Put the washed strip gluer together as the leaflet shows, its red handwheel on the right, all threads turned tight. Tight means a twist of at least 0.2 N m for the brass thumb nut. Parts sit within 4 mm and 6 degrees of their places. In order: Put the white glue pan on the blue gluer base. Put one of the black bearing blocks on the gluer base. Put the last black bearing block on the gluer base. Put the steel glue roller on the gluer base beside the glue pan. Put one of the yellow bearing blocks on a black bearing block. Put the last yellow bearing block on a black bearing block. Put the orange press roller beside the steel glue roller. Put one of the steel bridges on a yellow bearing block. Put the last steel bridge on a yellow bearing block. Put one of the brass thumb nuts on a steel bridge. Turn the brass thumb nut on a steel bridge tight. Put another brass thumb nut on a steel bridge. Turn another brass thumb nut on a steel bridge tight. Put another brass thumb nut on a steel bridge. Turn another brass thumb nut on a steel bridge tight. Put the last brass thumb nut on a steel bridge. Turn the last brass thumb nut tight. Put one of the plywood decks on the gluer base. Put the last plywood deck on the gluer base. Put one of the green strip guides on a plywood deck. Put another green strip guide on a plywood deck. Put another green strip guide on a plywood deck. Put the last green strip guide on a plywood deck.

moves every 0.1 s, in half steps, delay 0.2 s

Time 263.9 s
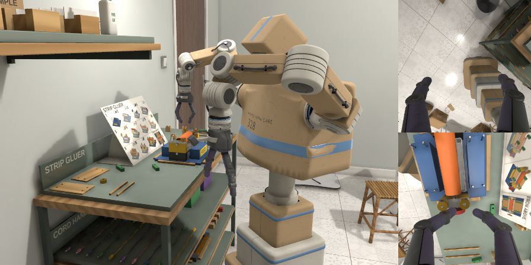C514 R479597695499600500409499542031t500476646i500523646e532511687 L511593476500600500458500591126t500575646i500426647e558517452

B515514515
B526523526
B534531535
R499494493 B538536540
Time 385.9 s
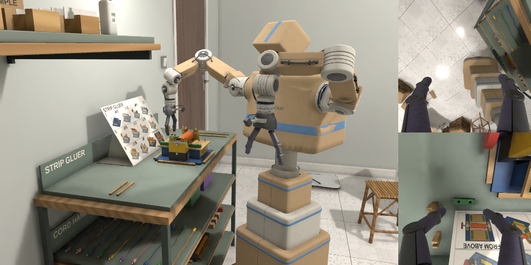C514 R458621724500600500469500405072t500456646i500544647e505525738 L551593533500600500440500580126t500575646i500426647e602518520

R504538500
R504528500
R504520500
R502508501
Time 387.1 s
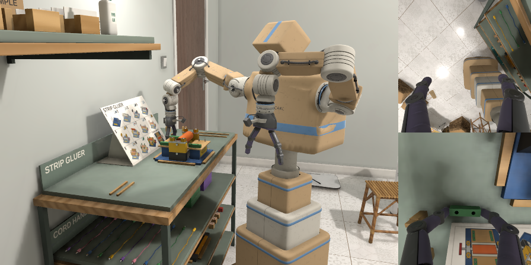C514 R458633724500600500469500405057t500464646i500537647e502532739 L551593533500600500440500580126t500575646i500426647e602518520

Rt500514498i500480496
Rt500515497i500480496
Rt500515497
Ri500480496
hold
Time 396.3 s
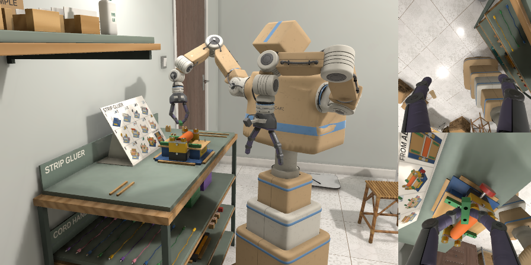C514 R474599694509597477593500536011t500488646i500515646e517504731 L551593534500600500440500580126t500575646i500426647e602518520

R541490394498426499500e445502442
R542490392498424499500e444500431
R542490392498424499500e444502420
R543490390498424499500e446504410
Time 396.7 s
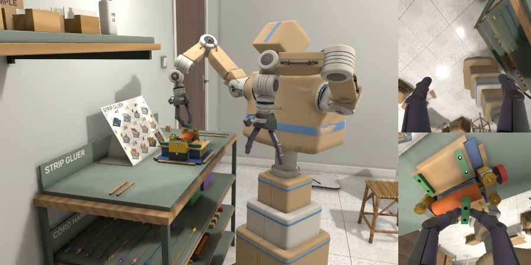C514 R482597671520597486561499579011t500488646i500515646e506504720 L551593533500600500440500580126t500575646i500426647e602518520

R541494394498428499500e452506402
R534512419496444498500e457516419
R523528449496466498500e464526444
R510522478498484499500e477522472
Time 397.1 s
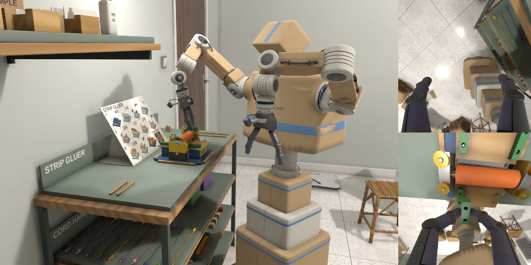C514 R490597651525597498516498599011t500488646i500515646e496505701 L551593533500600500440500580126t500575646i500426647e602517520

Re492510490
R502498501
hold
hold
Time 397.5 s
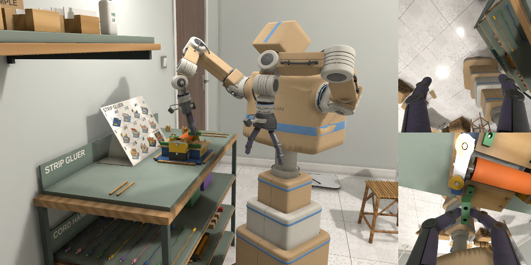C514 R491600648526597499508499600011t500488646i500515646e493508698 L551593533500600500440500580126t500575646i500426647e602518520

hold
R500498500
hold
hold
hold
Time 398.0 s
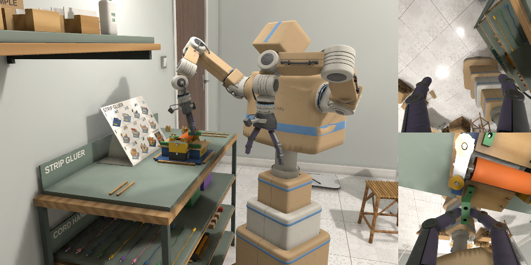C514 R491601648526597499509499600011t500488646i500515646e493508698 L551593533500600500440500580126t500575646i500426647e602518520

B499499495
B495496481
B489493462
B485491449
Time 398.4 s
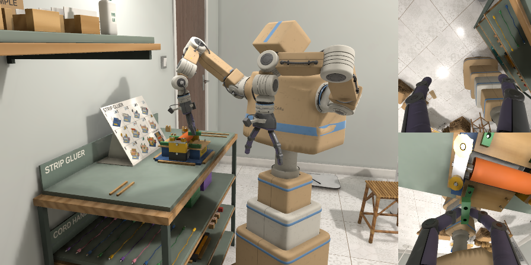C514 R491601651526597498511499599011t500488646i500515646e495508701 L549593535500600501442500581126t500575646i500426647e600518521

B484490444
B486490449
B489492461
R502498496500500500500 B494496480
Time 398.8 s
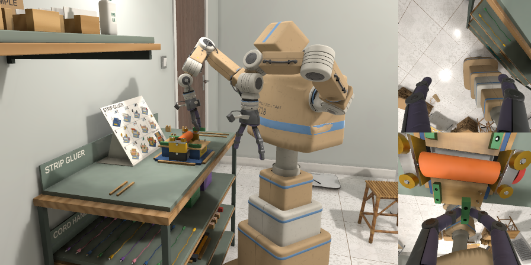C514 R498601674525597494526499597011t500488646i500515646e509508723 L537593551500600500455500589126t500575646i500426647e585518528

hold
hold
hold
hold
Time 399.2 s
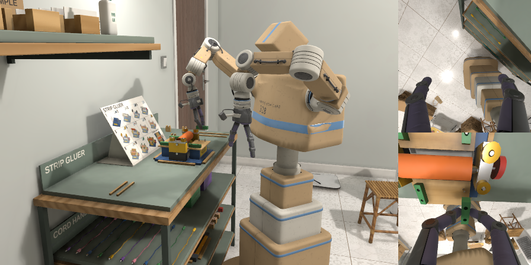C514 R500601679525597493529499596011t500488646i500515646e512508727 L535593554500600500458500591126t500575646i500426647e582518530

R502516501e485516500
R500532500e473534501
R500536500e471540502
R502530501e477534503
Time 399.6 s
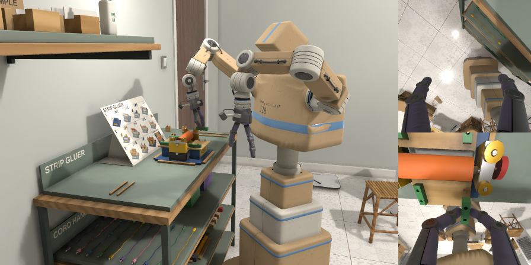C514 R499604679525597493529499596011t500488646i500515646e510511728 L535593554500600500458500591126t500575646i500426647e582518531

R503522499499500502500 L503498499
R503512499
R502506501
R504504502
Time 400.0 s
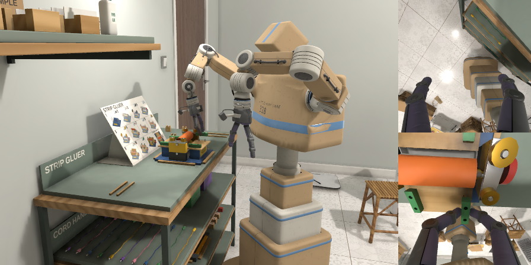C514 R499610679525597493529500596011t500488646i500515646e507516729 L535593554500600500458500591126t500575646i500426647e582518530

hold
hold
hold
R503504499
R503510497
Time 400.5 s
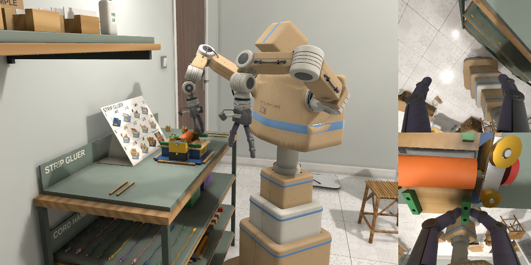C514 R499610679525597493529500596011t500488646i500515646e506516729 L535593554500600500458500591126t500575646i500426647e582518530

R503514497
R503516499
R502510501
hold
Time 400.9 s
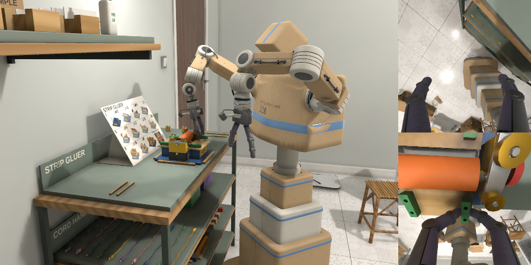C514 R499614678525597493529500596011t500488646i500515646e505518728 L535593554500600500458500591126t500575646i500426647e582518530

R503498499
hold
hold
R502504501
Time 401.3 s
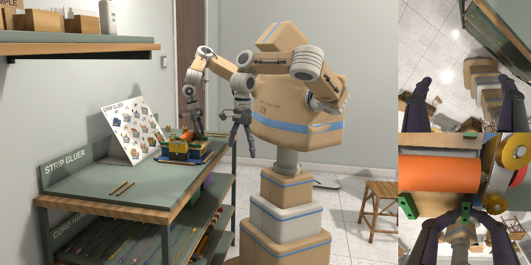C514 R499614678525597493529500596011t500488646i500515646e505518728 L535593554500600500458500591126t500575646i500426647e582518530

R502508501t500509496i500486494
R503506499t500503499i500495499
R503502499t500499500i500501500
Rt500497500i500503500
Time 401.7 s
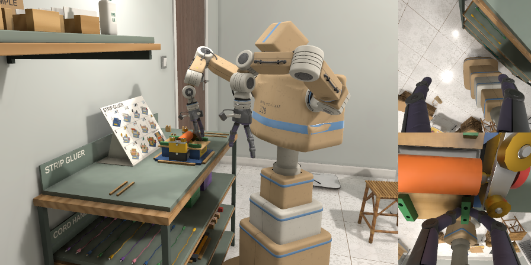C514 R499616678525597493529500596011t500487646i500515646e504519727 L535593554500600500458500591126t500575646i500426647e582518530

Rt500496500i500504500
hold
hold
Ri500499500
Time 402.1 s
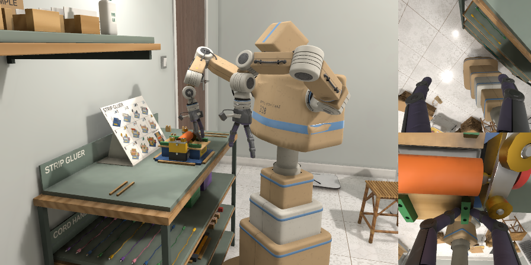C514 R499616678525597493529500596019t500483646i500519646e504519727 L535593554500600500458500591126t500575646i500426647e582518530

Rt500499500i500499500
hold
Rt500499500
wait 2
R504466500
R508434501t500495500i500503500
R519412502i500504500
R528406502t500494500i500505500
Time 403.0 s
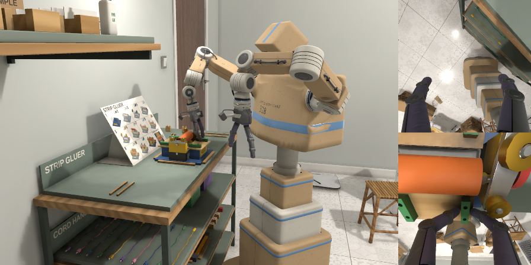C514 R499612678524597492529500596020t500482646i500518646e507516729 L534593554500600500458500591126t500575646i500426647e582518530

R532416501t500495500i500505500e532468517
R534428502t500495500i500506500
R534442502t500496500i500505500
R530452502501498498500t500497500
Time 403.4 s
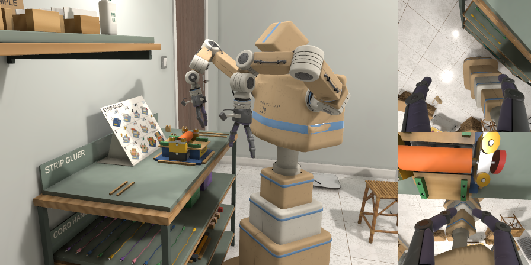C514 R505595679524597492529501596032t500475646i500523646e515508733 L535593554500600500458500591126t500575646i500426647e582518530

R520470500
hold
hold
hold
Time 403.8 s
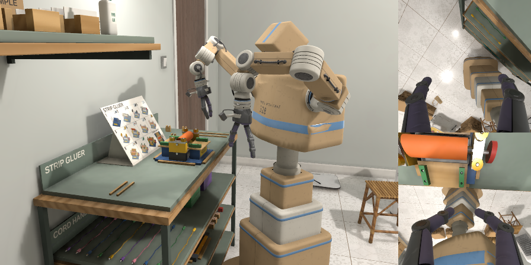C514 R509587679524597493528500596039t500472646i500528646e518505735 L535593554500600500458500591126t500575646i500426647e582518530

hold
hold
hold
hold
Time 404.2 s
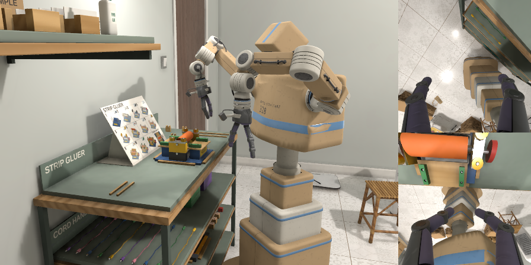C514 R509587679525597493528500596040t500472646i500528646e518506734 L535593554500600500458500591126t500575646i500426647e582518530

hold
hold
hold
hold
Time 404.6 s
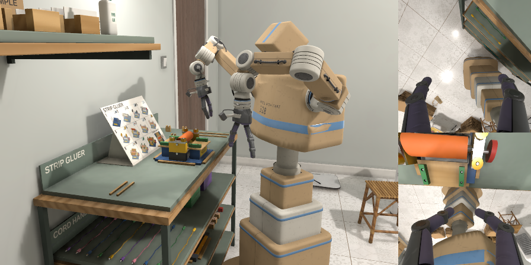C514 R509587679525597493528500596040t500472646i500528646e518506734 L535593554500600500458500591126t500575646i500426647e582518530

hold
hold
hold
hold
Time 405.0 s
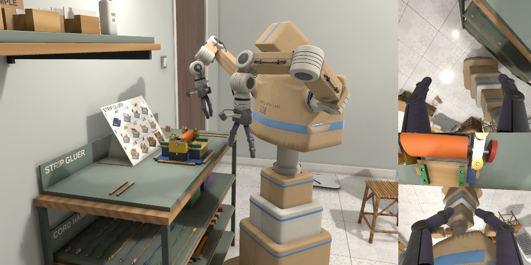C514 R509587679525597493528500596040t500472646i500528646e518506734 L535593554500600500458500591126t500575646i500426647e582518530

done
